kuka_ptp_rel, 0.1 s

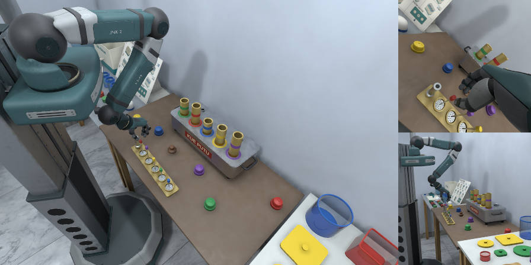R joints -35 90 138 -84 0, 230 136 142, 0 0 -100, 82 58 0, 21, tips 15 28 124, 24 65 125, 7 65 125. Torso joints 931. Camera 330 -589 900, 17 68 -72, 98 -18 6

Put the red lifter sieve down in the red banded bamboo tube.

PTP_REL {A1 0.06, A2 0.16, A3 -0.10, A4 -0.06, A5 -0.05}
GRIP(22.0)
